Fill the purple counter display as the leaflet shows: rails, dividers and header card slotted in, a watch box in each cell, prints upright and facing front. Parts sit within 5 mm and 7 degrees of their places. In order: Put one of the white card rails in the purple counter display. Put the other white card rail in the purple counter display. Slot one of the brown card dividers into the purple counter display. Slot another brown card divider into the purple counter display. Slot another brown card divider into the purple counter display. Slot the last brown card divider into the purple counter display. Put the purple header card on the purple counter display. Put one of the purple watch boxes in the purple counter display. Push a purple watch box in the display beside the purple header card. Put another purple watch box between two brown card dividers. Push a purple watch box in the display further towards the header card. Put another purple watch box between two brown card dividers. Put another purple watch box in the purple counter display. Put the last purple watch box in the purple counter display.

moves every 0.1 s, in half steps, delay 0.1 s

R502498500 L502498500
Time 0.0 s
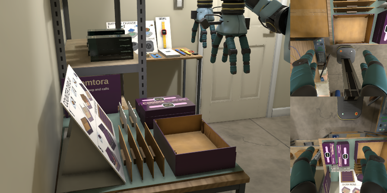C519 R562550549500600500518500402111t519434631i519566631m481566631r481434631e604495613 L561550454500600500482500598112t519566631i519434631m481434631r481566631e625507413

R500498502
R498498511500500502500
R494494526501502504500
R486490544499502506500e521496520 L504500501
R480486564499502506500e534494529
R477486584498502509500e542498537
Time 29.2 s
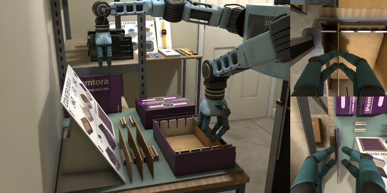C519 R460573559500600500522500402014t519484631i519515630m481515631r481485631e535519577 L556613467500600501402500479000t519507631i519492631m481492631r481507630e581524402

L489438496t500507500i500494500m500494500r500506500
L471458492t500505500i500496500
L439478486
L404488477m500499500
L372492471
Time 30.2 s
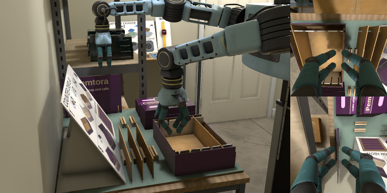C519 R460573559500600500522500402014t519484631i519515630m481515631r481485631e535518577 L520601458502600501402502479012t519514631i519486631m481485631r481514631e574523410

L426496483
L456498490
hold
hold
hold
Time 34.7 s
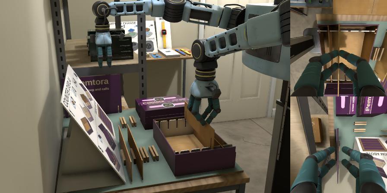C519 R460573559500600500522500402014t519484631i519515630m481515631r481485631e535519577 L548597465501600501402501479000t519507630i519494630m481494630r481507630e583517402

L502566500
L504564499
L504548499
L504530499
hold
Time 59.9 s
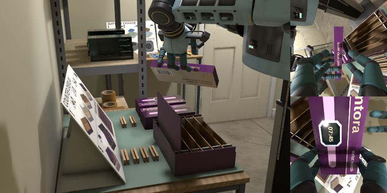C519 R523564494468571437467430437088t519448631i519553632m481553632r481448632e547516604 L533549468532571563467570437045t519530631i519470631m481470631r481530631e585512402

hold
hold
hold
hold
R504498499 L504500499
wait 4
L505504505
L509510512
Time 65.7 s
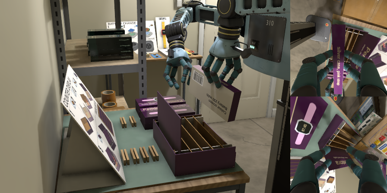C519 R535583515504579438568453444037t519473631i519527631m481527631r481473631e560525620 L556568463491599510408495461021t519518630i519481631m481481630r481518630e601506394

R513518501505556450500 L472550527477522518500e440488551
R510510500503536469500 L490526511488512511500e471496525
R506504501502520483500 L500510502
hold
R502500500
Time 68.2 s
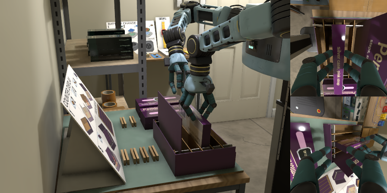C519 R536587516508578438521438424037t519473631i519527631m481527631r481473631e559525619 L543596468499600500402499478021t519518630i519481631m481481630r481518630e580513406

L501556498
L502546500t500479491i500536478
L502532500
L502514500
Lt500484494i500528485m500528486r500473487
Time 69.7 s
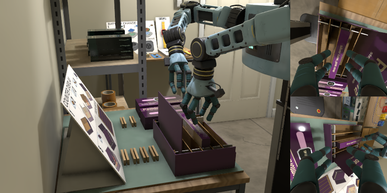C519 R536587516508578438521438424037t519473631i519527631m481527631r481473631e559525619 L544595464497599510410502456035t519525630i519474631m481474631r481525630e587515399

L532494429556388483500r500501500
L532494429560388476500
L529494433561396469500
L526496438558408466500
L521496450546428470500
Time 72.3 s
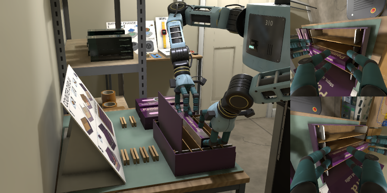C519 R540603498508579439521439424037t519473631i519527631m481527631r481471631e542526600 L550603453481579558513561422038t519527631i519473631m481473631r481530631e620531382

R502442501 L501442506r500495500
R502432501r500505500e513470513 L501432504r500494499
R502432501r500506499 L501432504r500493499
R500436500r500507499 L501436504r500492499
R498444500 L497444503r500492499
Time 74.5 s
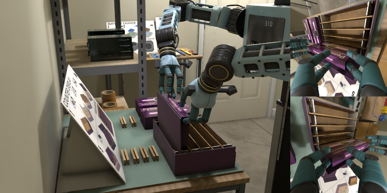C519 R525585495504579439524440424037t519473631i519527631m481527631r481472631e543521600 L535585450477579557510561421038t519527631i519473631m481473631r481528631e614527384

R499512494497500497500r500512498 L497510503
R499524496499500496500 L497522503501500496500r500488498
R499536496501500494500 L499536504503500493500
R499550496501498494500 L499550504503500493500
R499558496501498494500 L497558505503502495500
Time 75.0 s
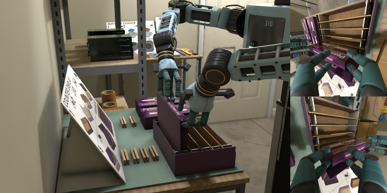C519 R524589494506579439522439424037t519473631i519527631m481527631r481472632e542523598 L534589450480579557512560421038t519527631i519473631m481473631r481528631e612527384

R501560498r500512497 L499560504
R504558499 L501556504501502498500r500488498e479512505
R504548499498500499500 L503546505e479508507
R504536499 L503536505
R504520501 L503522503
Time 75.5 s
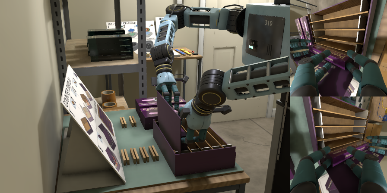C519 R523600494509579439520439424037t519473631i519527631m481527631r481473631e540529596 L533600450483579558514561422038t519527631i519473631m481473631r481528631e607530385

R503508503 L503508497r500488498
R502498516 L507498486
R503490528 L515488476
R513470536500498502500r500507499 L526466478
R521454538504498501500r500497501 L535442483500502500500r500501500
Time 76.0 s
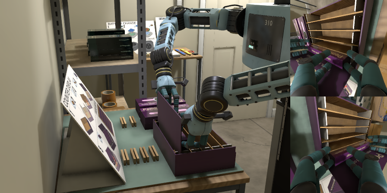C519 R523604497509578439520438424037t519473631i519527631m481527631r481481629e541530598 L534603447483579558514561422038t519527631i519473631m481473631r481519630e609531385

R517456545515500503500r500492502 L532416495502506500500r500508501
R503470557528500504500t500495500i500505500m500505500r500486502 L519400502503510497500r500510501
R481490576543498506500t500483500i500517500m500517500r500477501 L491382512505518497500r500508501
R464504593557498507500t500472500i500528500m500528500r500469500e499454488 L463370527507524496500t500503500i500497500m500497500r500507501
R453512604566498509500t500471500i500532500m500532500r500466500 L433370547509528496500
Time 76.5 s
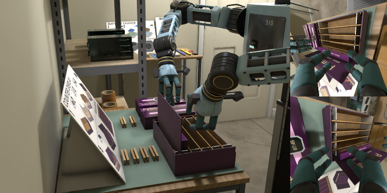C519 R525597508507586450522450417048t519467632i519532631m481532631r481470631e545524604 L539586446486579560510562422038t519527631i519473631m481473631r481525631e616528383

R448518601568498511500t500479499 L408378565511528495500
R448522576560498510500t500489499 L395392576511528495500r500502500e357456575
R451528546549500509500 L389402580512528497500
R464522523534500506500 L404414570512524497500
R480512511519500504500 L425426557510518500500
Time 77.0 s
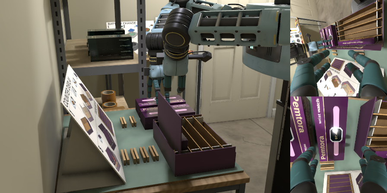C519 R515601526502599488525488404110t519437631i519563631m481563631r481437631e542517596 L523562457501575566498566425043t519530631i519471631m481471631r481530631e591519395

R495502505509500502500 L455448537506510501500
L479466524504506501500
hold
L499492504
hold
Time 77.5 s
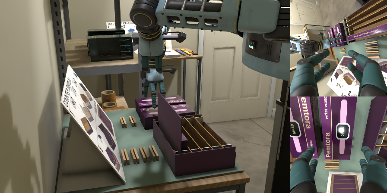C519 R511603529500600500525500403111t519436631i519564631m481564631r481436631e540516592 L510550466510571570491570429043t519530631i519471631m481471631r481530631e578516407

hold
hold
R502510501 L504498499500498502500
R503524503
R501546504500502500500
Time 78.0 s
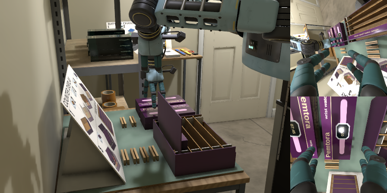C519 R511603529500600500525500403111t519436631i519564631m481564631r481436631e540516592 L509550467510571570491571430043t519530631i519471631m481471631r481530631e578516407

R501562506500504500500e488544493
R499568506
R501564506500504502500t500506500i500494500m500495500r500506500
R503544503t500512500i500488500m500488500r500512500
R505524503t500512500
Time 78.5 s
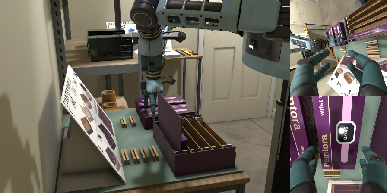C519 R511615530501600500524500403111t519436631i519564631m481564631r481436631e538524591 L509550466509571570491571430043t519530631i519471631m481471631r481530631e578516407

Rt500510500i500490500m500489500r500510500 L504498499
R502502501t500504501i500493502m500494502r500506502
R502494501t500515502i500475502m500475502r500523502
R502482501t500527501i500457499m500458499r500540499
R502454501498496500500t500530500i500454497m500454497r500544497
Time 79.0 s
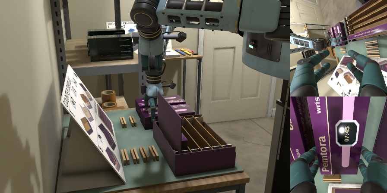C519 R511619530500600501523501403092t519446631i519555631m481555632r481446632e538525590 L509549466509571570491571430043t519530631i519471631m481471631r481530631e579516407

R504428499496490501500m500456496r500544496
R504418499492472502500m500457496
R508420498488452503500
R513416493481428507500
R517410484476410510500
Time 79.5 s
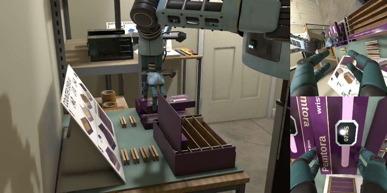C519 R511606530499600496536497407088t519448632i519552632m481552632r481447632e541520596 L509549466509571570491571430043t519530631i519471631m481471631r481530631e579516407

R522406472475400516500
R528408463474396521500e523490529
R532414451475394526500e517490519
R531420441474394531500e511492510
R534426434476396537500e505494505
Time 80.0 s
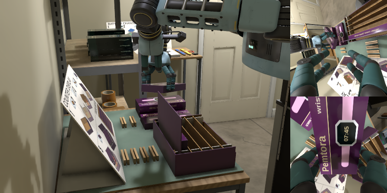C519 R516586523496597476590493457088t519448632i519552632m481552632r481447632e548517606 L509549466509571570491571430043t519530631i519471631m481471631r481530631e578516407

R533430431475398541500e499498496
R536436426476400547500e496496493
R535442422475402549500e490498486
R536446417476406555500
R535452414477408559500
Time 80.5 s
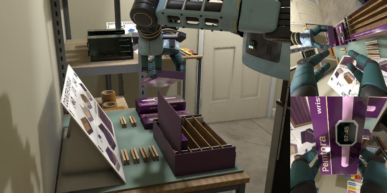C519 R523571507493589454592523532088t519448632i519552632m481552632r481447632e548516605 L509550466509571570491571430043t519530631i519471631m481471631r481530631e578516407

R537460411478412563500
R537468411478416565500
R533484420479426560500
R527498434482440554500e482504467
R518508457486460538500e487508480
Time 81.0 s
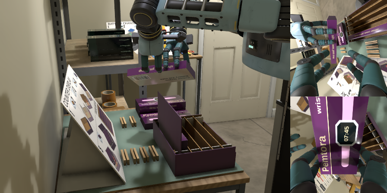C519 R529563489492578438542560569088t519448632i519553632m481552632r481448632e543517599 L509550466509571570491571430043t519530631i519471631m481471631r481530631e578516407

R511510479491478525500
R505508495496490511500
hold
hold
R502500500
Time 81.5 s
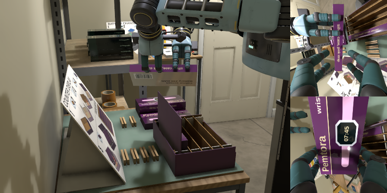C519 R532564482491571430509570570088t519448632i519553632m481552632r481448632e542518596 L509549466509571570491571430043t519530631i519471631m481471631r481530631e578516407

hold
L502500501
L503504505
L505512513
L506522523
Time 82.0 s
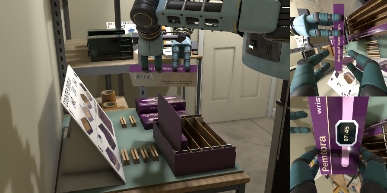C519 R532565482491571430509571570088t519448632i519553632m481552632r481448632e542518596 L509550467509571570491571430043t519530631i519471631m481471631r481530631e578516407

L507532531500500498500
L508534533
R502498501 L507532531500498498500t500494500i500505500m500505500r500494500
L506522523500498498500t500488500i500511500m500511500r500488500
L505512513t500488500i500511500m500511500r500488500
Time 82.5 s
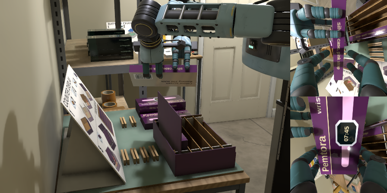C519 R531565482491571430509570570088t519448632i519553632m481552632r481448632e542518596 L510557473510571570492571430038t519527631i519473631m481473631r481528631e577518408

L503504505t500489500i500511500m500511500r500488500
Lt500496498i500506498m500506498r500493497
Lt500486494i500521491m500521491r500480491
Rt500521500i500466499m500467499r500533499 Lt500478488i500534481m500534481r500467481
R502496501t500507501i500489501m500489501r500511501 Lt500476487i500536479m500536479r500465479
R504492507t500499500i500501500m500501500r500499500 Lt500477488
R506474525t500497500i500503500m500503500r500497500 Li500535480m500535480r500466480
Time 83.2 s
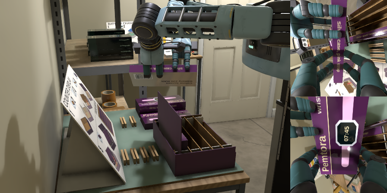C519 R532564482491571430509571570090t519447631i519553632m481553632r481447632e542518596 L510558474510571570493571430021t519518630i519481630m481481630r481518630e577519408

R509456545500502500500t500496501i500504501m500504501r500496501 Lt500478490
R510450551500508492500t500490500i500509500m500509500r500490500
R509458547500518482500i500507499m500507499r500493499
R508474543499534461500t500495499r500495499
R506490544497550445500t500505499i500496499m500496499r500504499
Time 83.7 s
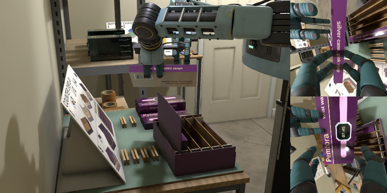C519 R533557490491571430515570569109t519437632i519563632m481562632r481438632e547517604 L510558474510571570493571429021t519518630i519481630m481481630r481518630e577519408

R507512546497566429500t500511500i500489500m500489500r500511500
R507530546499576418500t500512500i500489500m500488500e524510531 L505494497499502502500
R508544541500580414500t500512500i500489500m500489500r500510500e521510526 L515484484493508512500
R509550537502582413500t500511500i500489500m500489500r500510500 L529476464483518525500
R508554533502584413500t500511500i500489500m500489500r500510500 L554478432473532541500
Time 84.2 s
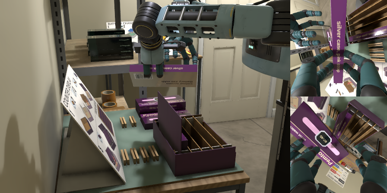C519 R534560499495573432576547545086t519449631i519552631m481552631r481448632e552519612 L511557473509572569490569429021t519518630i519481630m481481630r481518630e578518407

R507556531504586415500t500512500i500489500m500489500r500510500 L580488411463546554500
R507556531505586417500t500511500i500489500m500489500r500510500 L610510410454558558500
R507556531507586416500t500512500i500489500m500489500r500510500 L628534435446566558500
R507556531509586418500t500505500i500489500m500488500r500510500 L626556495439572554500
R505556532509586418500t500505500i500495500m500495500r500511500e506508507 L610568558435576548500e515472501
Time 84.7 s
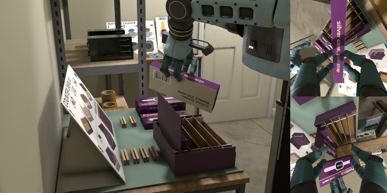C519 R535572507501576435598485484053t519467631i519536632m481536632r481462632e556523616 L528558457497589545444535425021t519518630i519481630m481481630r481518630e596514393

R504556534510586420500t500503499i500495499m500495499r500505499e508506506 L582572610435576540500e444454550
R502552536510586422500t500501499i500499499m500498499 L558570630438574531500e399442594
R504544534511576432500t500506499i500490498m500489498r500509498 L536564617445562521500e391450612
R505536528510560446500t500501500i500497500m500498500r500503500 L521556590456548514500
R506522515508540465500t500506499i500490498m500491498r500510498 L512538553473530508500
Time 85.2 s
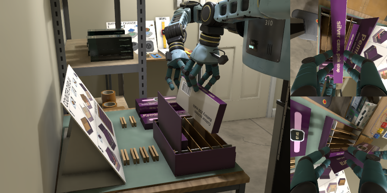C519 R536584514506578438546442432039t519473630i519528631m481527631r481472631e558525618 L545573475481598505408484463021t519518630i519481630m481481630r481518630e587505404

R506512507506524480500t500498501i500502501m500503501r500498501 L509522522486516503500
Rt500498501
Rr500496501 L503502497
hold
R502500500500500500500
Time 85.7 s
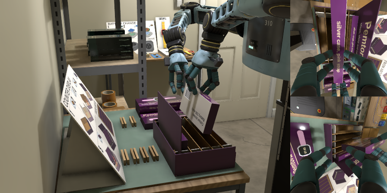C519 R536587516508579439521439424036t519473631i519526631m481526631r481474631e559526619 L546579481478597495405478479021t519518630i519481630m481481630r481518630e579503414

hold
R502498500 L502500500
L502508500499502502500
L502518500
L500530500
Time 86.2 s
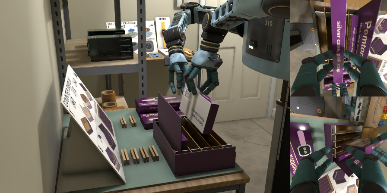C519 R536587516508579439521439424037t519473631i519527631m481527631r481473631e559526619 L546579482478597495405478479021t519518630i519481630m481481630r481518630e579503414

L500538500500500502500
L500540500
L502534500
L504522499t500479491i500536479r500467481
L506512499
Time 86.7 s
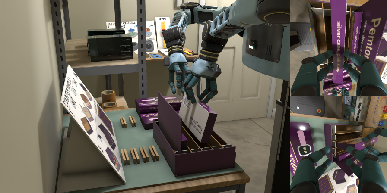C519 R536587516508579439521439424037t519473631i519527631m481527631r481473631e559526619 L545587482477597495405476479021t519518630i519481630m481481630r481518630e576506415

L506504501
L506502499500500498500
L493506497503500487500
L478512493506500474500
L469520491507500468500
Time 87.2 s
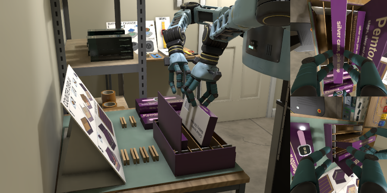C519 R536587516508579439521439424037t519473631i519527631m481527631r481473631e559526619 L545589482479598495405478479021t519518630i519481630m481481630r481518630e576508415

L469526491507500470500
L478532495505500478500
L489538496503500487500
L497550497
L501556498e488524509
